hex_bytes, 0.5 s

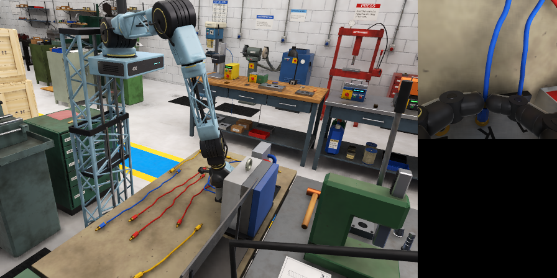R 117 695 997, 29 93 21, 41 -32 85, 1, tips 0 -16 159, 30 101 173, 0 8 160, -30 102 173. Base. Camera 746, 2 40 92, 100 -5 0

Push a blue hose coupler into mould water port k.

801808804800800800DA98007A980680087D79D800875819800880794800800800
